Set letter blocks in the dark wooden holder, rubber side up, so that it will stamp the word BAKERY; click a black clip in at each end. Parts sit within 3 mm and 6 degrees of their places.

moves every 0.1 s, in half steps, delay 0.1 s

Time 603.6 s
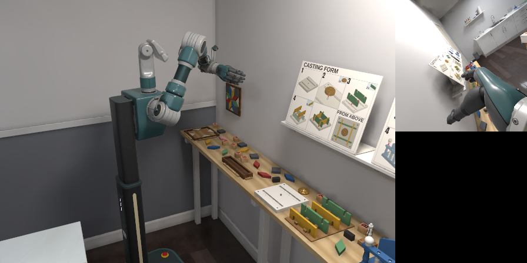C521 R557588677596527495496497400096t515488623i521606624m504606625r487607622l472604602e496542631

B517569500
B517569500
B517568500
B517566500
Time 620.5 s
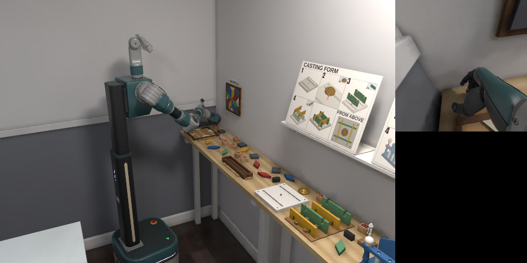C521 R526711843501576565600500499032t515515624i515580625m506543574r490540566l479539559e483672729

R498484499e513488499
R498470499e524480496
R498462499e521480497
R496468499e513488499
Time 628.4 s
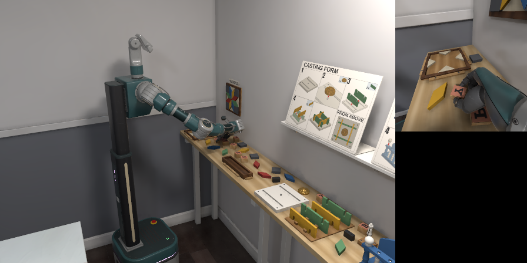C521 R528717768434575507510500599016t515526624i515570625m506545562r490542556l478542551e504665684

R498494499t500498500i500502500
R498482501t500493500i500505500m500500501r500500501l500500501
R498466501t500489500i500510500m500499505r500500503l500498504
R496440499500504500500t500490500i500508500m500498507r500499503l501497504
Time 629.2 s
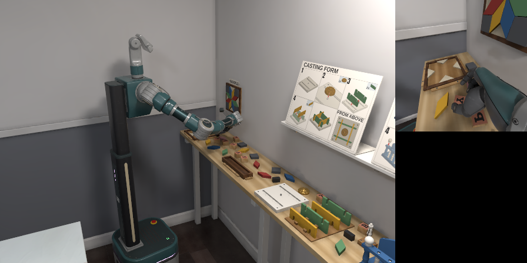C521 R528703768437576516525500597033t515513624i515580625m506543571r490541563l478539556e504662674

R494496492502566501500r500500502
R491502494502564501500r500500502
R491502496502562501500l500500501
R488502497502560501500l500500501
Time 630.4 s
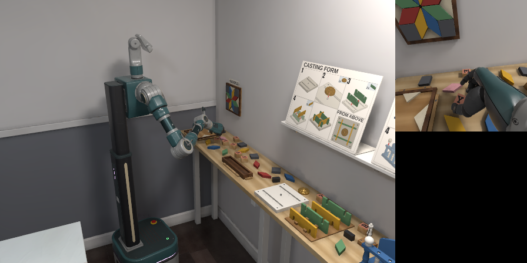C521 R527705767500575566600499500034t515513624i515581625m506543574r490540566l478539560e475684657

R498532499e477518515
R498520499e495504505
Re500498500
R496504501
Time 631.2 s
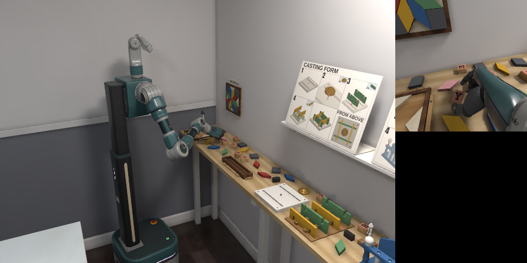C521 R527711767507575565599500490034t515513624i515581625m506543574r490540566l478539560e468689661

R497500503
R497504505499500502500
R496512507
R498520506
R499524504
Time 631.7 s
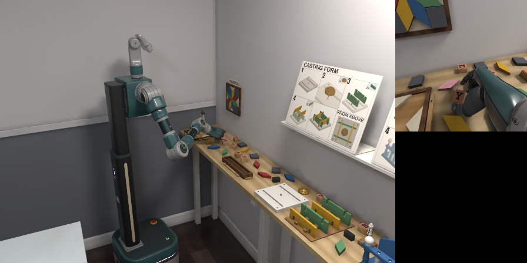C521 R527712768506575565599501490034t515513624i515581625m506543574r490540566l478539560e468689662

R498522501
R496516499
R498510501500498500500
hold
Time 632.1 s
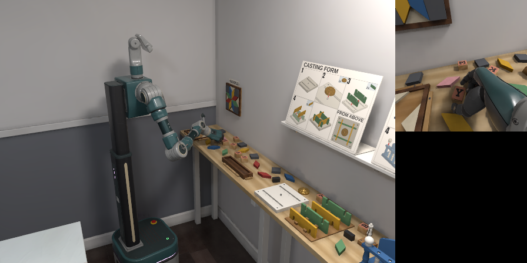C521 R527717768506575565600501490034t515513624i515581625m506543574r490540566l478539560e467690663

hold
R498498499
hold
Rt500503500i500497500
Rt500505500i500495500
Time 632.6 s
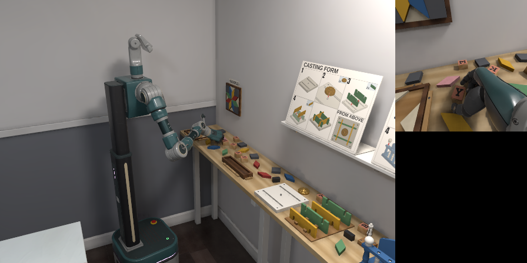C521 R527718768505576565600501491034t515513624i515581625m506543574r490540566l478539560e467690663

hold
Rt500504500i500495500
Rt500504500i500496500
Ri500496500
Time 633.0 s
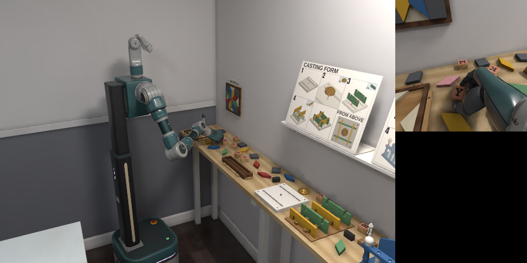C521 R527718768505576565600501491026t515518624i515575625m506543574r490540566l478539560e467690663

Rt500504500i500496500
Rt500499500i500496500
Rt500502500i500498500
Rt500507499i500494499m500500498r500500498l500500498
Rt501513498i501490498m500500497r500500497l501500497
Rm500500497
R498496501t501512498i502488498m500500497r500500497l501501497
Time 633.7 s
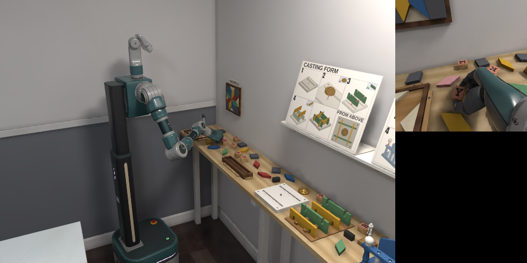C521 R527718768505576565600501491022t515521624i515572625m506543572r490540564l478539558e467690663

R496484501m500500497r500500497
R496468499m500500497l500500498
R500442492499500504500i501489497m500500497r500500497l500500498e528482489
R506422479501498511500e545468477
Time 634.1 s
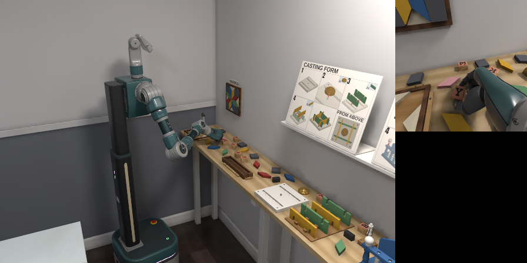C521 R527715768505575565600501491021t515521624i516571626m506543568r490540561l479540555e468689662

R514432446501490527500m500500497r500501497l500501498
R522456411501482544500
R530470386499480551500e542416405
R532474378498478553500m500501498r500501498l500501498e528420418
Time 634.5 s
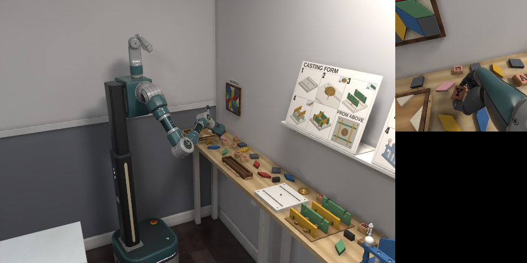C521 R529703758488575565598519497021t515521624i516571625m506543565r490541558l478541553e478679652

R529480375498476545500e516422424
R528482371499476529500e505422425
R527490368498476506500m500501499r499502499
R525498368502476484500
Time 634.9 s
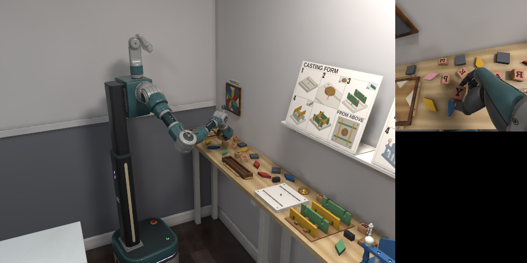C521 R535698732456567560587548511022t515521624i516571625m506544563r490542556l478542551e481663635

R521504373507476465500e435466433
R519508381513478450500
R515514388515480442500
R515518390518482441500
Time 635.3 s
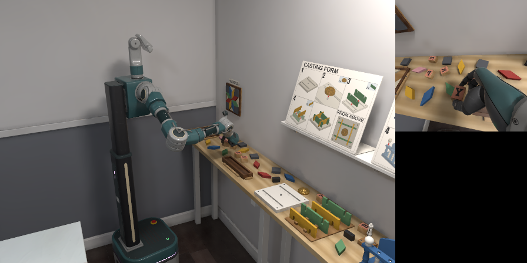C521 R540698705461572557592527528022t515521624i516571625m506545563r489543556l478542551e469656622

R510528407516484448500
R504542439512488464500
R501544473508492479500
R500530494
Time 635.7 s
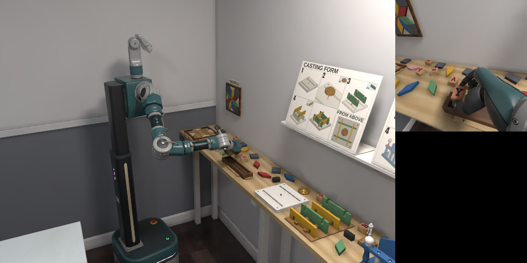C521 R543704686481575563592490539022t515521624i516571625m506545563r489543556l478542551e452668624

R498516501
R497506503
hold
hold
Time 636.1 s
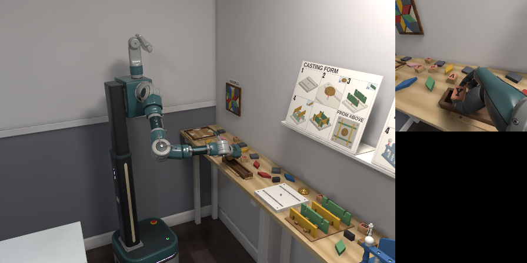C521 R543709686483575564590486540022t515521624i516571625m506545563r489543556l478542551e451671626

hold
hold
hold
R497498503
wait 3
R497500503
R494502507502500501500
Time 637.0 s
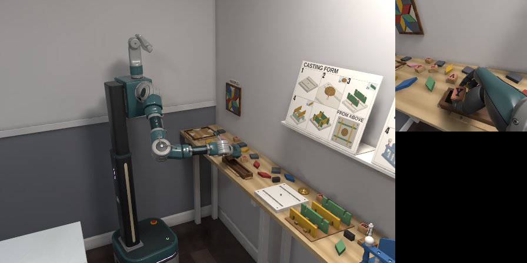C521 R543709686483575564590486540022t515521624i516571625m506545563r489543556l478542551e451671626

R494504509
R496506507501500502500
R497506505
R493504502
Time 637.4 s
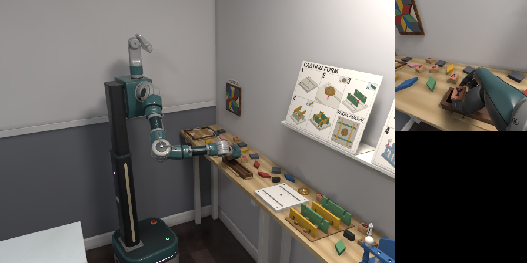C521 R543710687482574565591486540022t515521624i516571625m506545563r489543556l478542551e451672627

R492502500
R496502501496500507500
R501504502494500513500
R505506503494500515500
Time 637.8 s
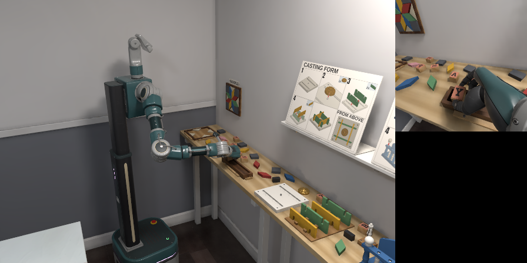C521 R542711687481574565591489540022t515521624i516571625m506545563r489543556l478542551e451672626

R505508505494500513500
R503508503496500509500
R501506502497500505500
hold
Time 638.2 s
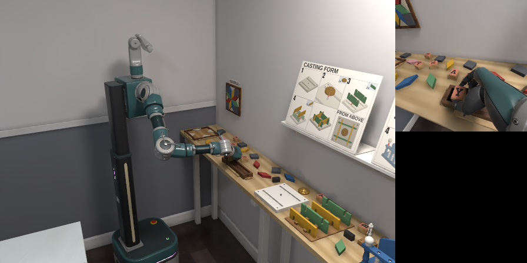C521 R543713688474574562591499541022t515521624i516571625m506545563r489543556l478542551e456669626

Rt502512498i500489498
R498500501
hold
hold
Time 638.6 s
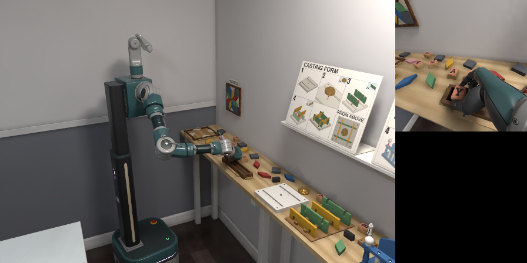C521 R543713688473574561591500541022t516521624i514571625m506545563r489543556l478542551e456669626

Ri502490498
Rt500506499i501495499
R498500501501500502500t500499500i499500500
Ri500501500
R498498501498500499500t500498500i500501500
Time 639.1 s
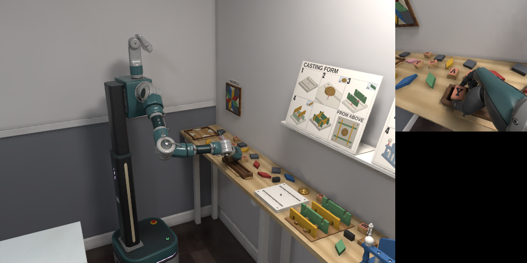C521 R543713688472574561591500541023t516521624i514572625m506545563r489543556l478542551e456669626

R498494501t500498500i500502500
R498492501t500497500i500503500
R498482501t500492500i500509500m500499505r500499502l500499501
R499470502500502500500t500492500i501509500m500499506r500498506l501498505
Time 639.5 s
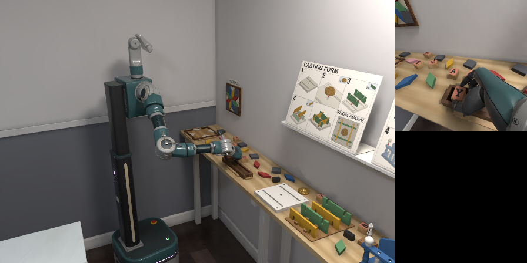C521 R543713688473575561591501541027t516518624i514574625m506545563r489543556l478542551e457668625

R515450506501510498500m500500506r500498504l500498504
R537442510499524498500t499497500m500500506r500498507l501499506
R567462520497540497500m500499505
R586496525494552498500i500501500m500499504r500499505l501499504
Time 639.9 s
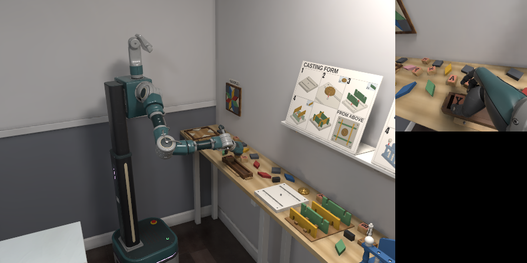C521 R547704689478575562594500533038t516510624i515583625m506544570r490541561l478540555e458665623

R579522523495548497500l500500502
R556536517497534497500m500500501
R527534509499518498500
R507524504
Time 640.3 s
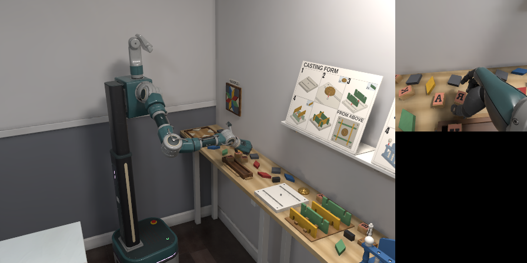C521 R563707693498578563600500503039t515510624i515584625m506543574r490540566l478539559e465666627

R498512499
R498506501500502500500
hold
hold
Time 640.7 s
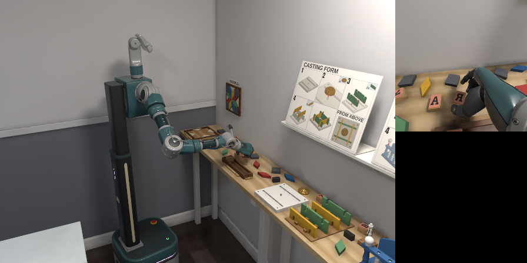C521 R565711693501578563600500500039t515510624i515584625m506543574r490540566l478539559e465668629

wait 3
R496498499
hold
hold
R496498501
hold
hold
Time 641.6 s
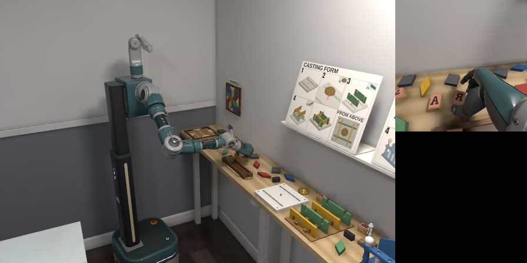C521 R565711693501578563600500499039t515510624i515584625m506543574r490540566l478539559e465668628

R498508499499496502500t500505500i500495500
R498518499499492504500e515492500
R498526499i500495500
R498526499499498502500t500504500i500495500
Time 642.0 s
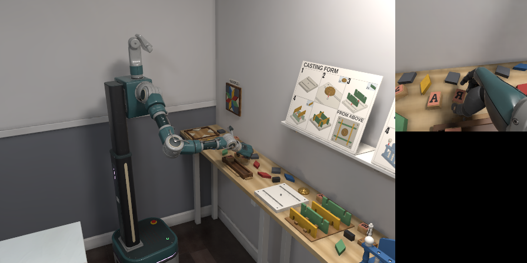C521 R565714693497578562600502503033t515514624i515580625m506543574r490540566l478539559e466667629

R496520501i500495500
R498508499t500503500i500495500
R498502499t500504500i500495500
Rt500504500i500495500
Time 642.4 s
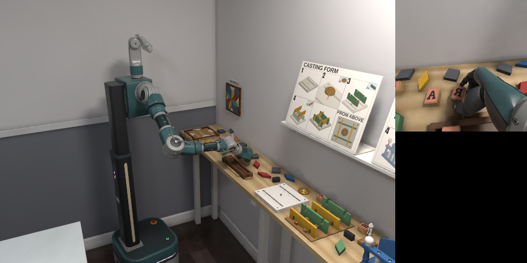C521 R565718693496578562600502503027t515517624i515574625m506543574r490540566l478539559e467668630

Rt500504500i500495500
R498496501t500501500i499500500
R495486503t500504499i500496499l501500500
R495472503t501509498i501492498m500500498r500501498l501500498
R494448498501498498500t501512498i502488498m500500497r500500497
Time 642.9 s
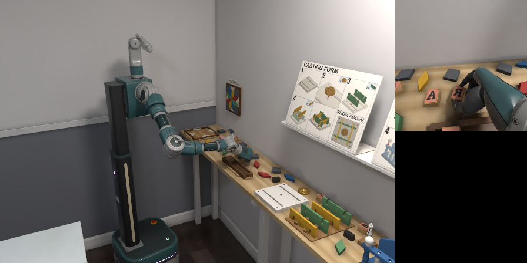C521 R565717693496578562600502503023t515519625i515572625m506543574r490540566l478539559e467668629

R487434493501494498500m500500497l501500497
R462440471500478492500m500500497r500500497
R437456448500462484500i501489497m500500497r500500497l501500498
R422480436503454480500m500500497l500500498
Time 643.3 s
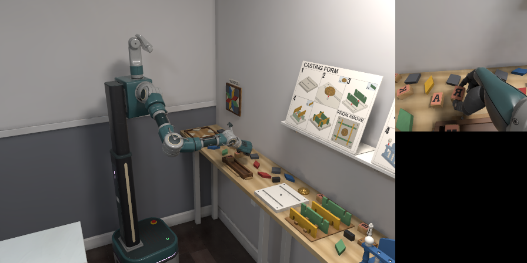C521 R562706690495578562600500509021t515521624i515571625m507543571r490540563l479539556e465663624

R425500441505454483500t501511498m500500497r500500497l500500498
R448522463503468488500
R471532486502482494500i501489498m500500497r500501497l500501498
R487528501
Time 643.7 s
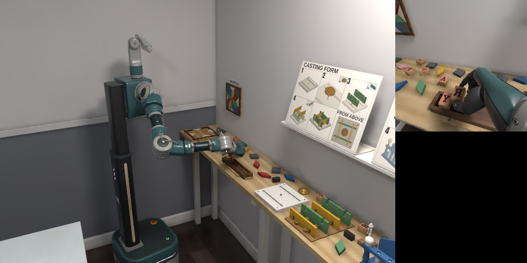C521 R548704679486578561592487537021t515520624i515570625m507544567r490540560l479540554e453665622

R493516502
R498506501m500501498r500501498l500501498
R498504501
hold
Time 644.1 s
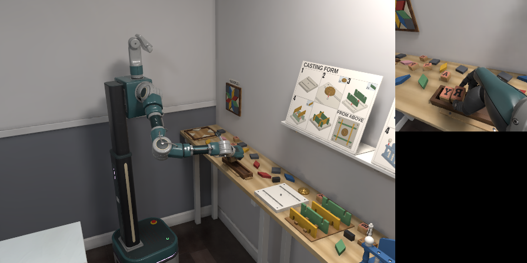C521 R546709679485577561591486540022t515520624i515570625m507544564r490541557l478541552e452668623

Rm500501499r500502499
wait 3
R498498501501500498500
hold
hold
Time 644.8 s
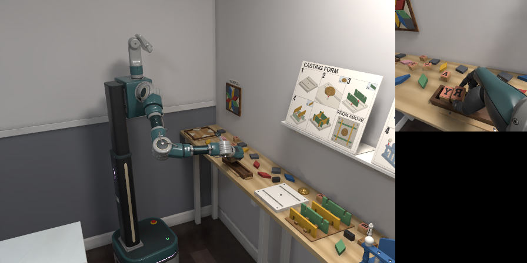C521 R546709679485577561591486540022t515520624i515570625m507545563r490543556l478541551e453668623

R499498502
R499500504501498502500
R498502506503496503500
R498506506
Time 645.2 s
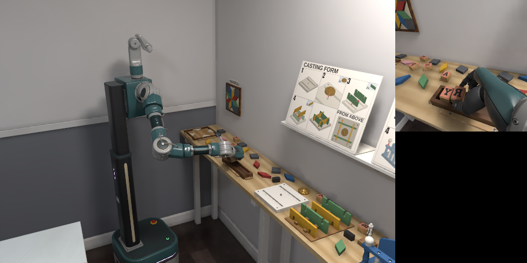C521 R546709679484577562590486540022t515520624i515570625m507545563r490543556l478541551e453668624

R497506505
R493504502
R492502500499500502500
R498502501496500507500
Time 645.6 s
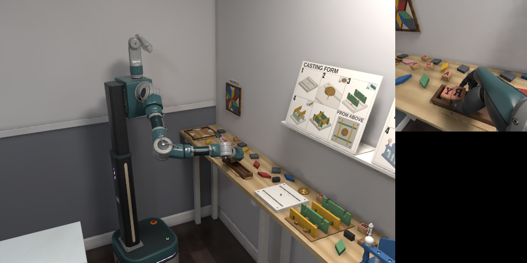C521 R546710680483576563590486541022t515520624i515570625m507545563r490543556l478541551e453669625

R501504502493500513500
R505506503492500514500
R505508503494500513500
R503506505496500509500t500511498i502489498
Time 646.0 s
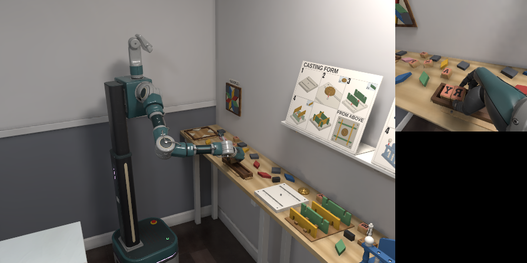C521 R546712680476577559591496541022t515520624i515570625m507545563r490543556l478541551e456666623

R501506502497500505500
hold
R499500502
R498500501500500500500
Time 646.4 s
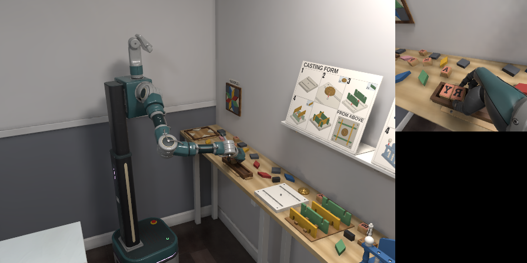C521 R547713680474577558591500542022t515520624i515570625m507545563r490543556l478541551e459665623

hold
Rt500509498i501492498
R498498501502500501500t500503500i500497500
Rt500499500i500501500
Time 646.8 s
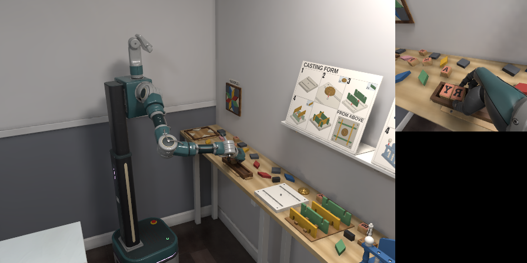C521 R547713680473577558591500542023t515520624i515570625m507545563r490543556l478541551e459665623

Rt500499500i500501500
R498498501498500499500t500498500i500502500
R498496501t500498500i500502500
R498494501t500495500i500507500m500499502r500499501l500499501
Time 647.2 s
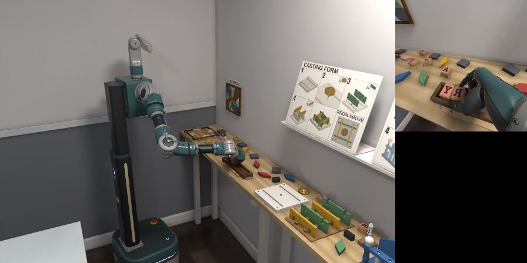C521 R547713680473577558591500541026t515518624i515572625m507545563r490543556l478541551e459665624

R498482501t500491500i500511500m500499505r500499502l501498503
R498468506498498499500t500493500m500500506r500498506l501498505
R500448523493492496500m500500506r500499504
R504440549486482492500m500500506r500497504
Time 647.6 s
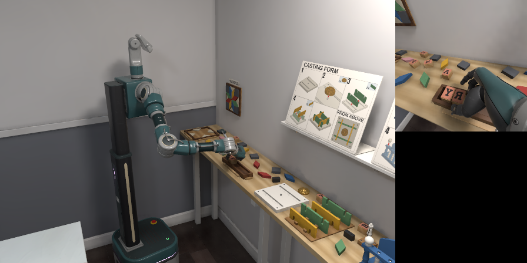C521 R547709681473578557591501542038t515510624i515583625m507545568r490541560l479539554e460663622

R507458583474466483500m500499505r500498503l500500502
R511484608465456476500r500499503
R512500619464450472500r500500502l500500502
R512502617467450467500m500500501r500500502
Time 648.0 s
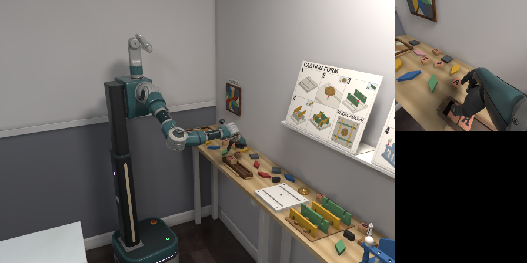C521 R549703698472590533577500564039t515509624i515583625m507544573r490539564l478539557e472656623

R511504617470450463500r500500502l500500502
R508504620473450460500
R508502620476450458500r500501501
R506504617481450456500
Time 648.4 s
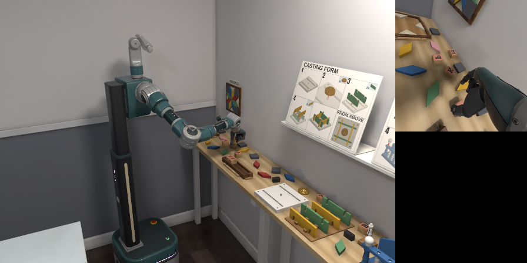C521 R552704721490599506548500588039t515509624i515583625m507544574r490539566l478539559e487658637

R505506615485450455500
R503508613488450453500
R506506611492450452500
R506508609496450451500
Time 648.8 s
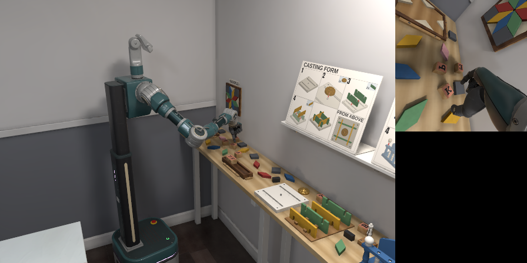C521 R555706744522597497513500599039t515509624i515583625m507544574r490540566l478539559e495665654

R505508607502452453500
R505510599505454456500
R506512580507462465500
R503516559507472473500
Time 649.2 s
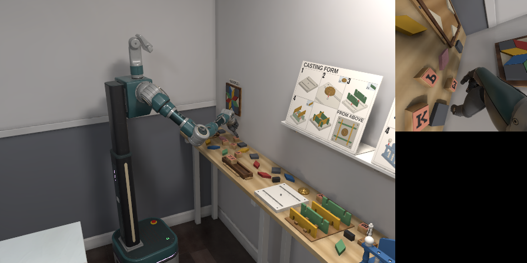C521 R558707766551586511478500598039t515509624i515583625m507544574r490540566l478539559e498668668

R501516533507484483500
R498516516502492492500
R497510503
hold
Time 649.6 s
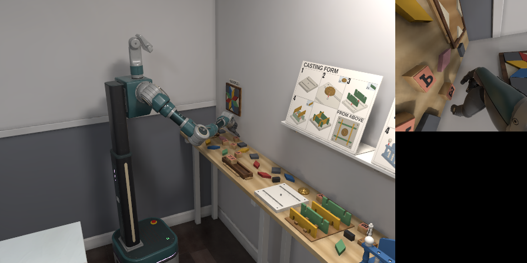C521 R559711773557580519468500595039t515509624i515583625m507544574r490540566l478539559e498670673

hold
hold
R498510501499498502500t500505500i500495500
R496522501499498504500
R496530501i500495500
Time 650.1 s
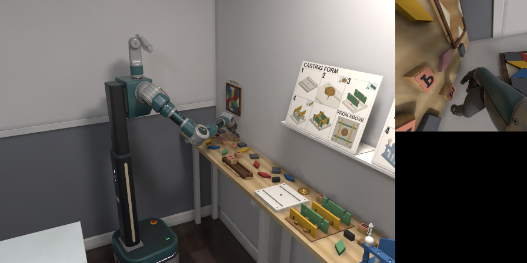C521 R559712773557580520468500595038t515510624i515583625m507544574r490540566l478539559e498670673

R496528501499500502500t500504500i500495500
R496522499i500495500
R498512501t500504500i500495500
Rt501504500i500495500
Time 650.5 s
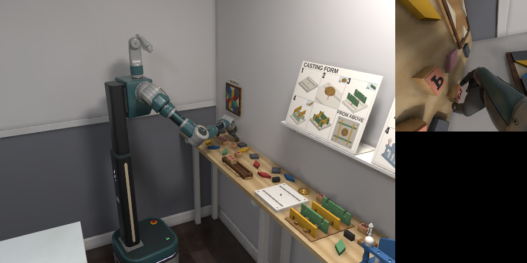C521 R559717773555581520467499594029t515515624i515576626m507544574r490540566l478539559e497672674

Rt501504500i500495500
Rt500504500i500495500
R496496499t499500500i500499500
R496486499t500504499i500495499m500500499
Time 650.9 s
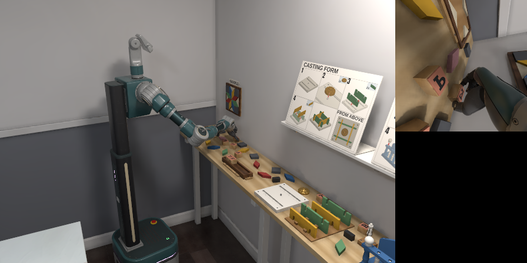C521 R559718773555581520467499594024t515519625i515571626m507544574r490540566l478539559e497672675

R497472497500502500500t501509499i501491498m500500497r500500497l501500498
R496452482500508500500t501512498i501488497
R492444461502516501500m500500497l501501497
R489456425504532499500t501513498i502488498m500500497r500500497
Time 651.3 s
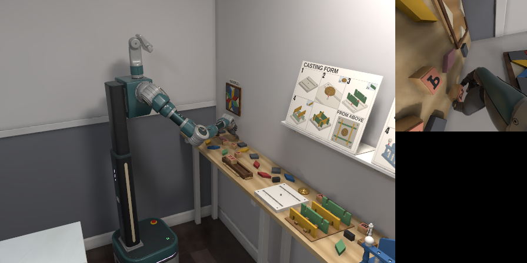C521 R559713772555581518469499595022t515520624i515570625m507544572r491540564l479539558e497671672

R484478396504544499500m500500497l501500498
R484488382504552499500m500500497r500500497l500500498e443516412
R484490380506552500500i501488497m500500497r500500497l500500498e434518422
R485492378506554500500
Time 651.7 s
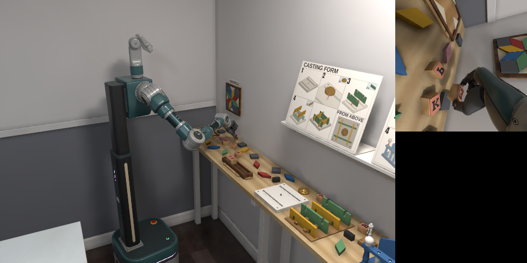C521 R557707752559581504497497600022t515520624i516570626m507544568r491540561l479540555e490672656

R487492379504554499500t501512498m500500497r499501497l500501498
R487492377503554497500
R487494377503554497500m500500497l500501498
R487494377503554497500
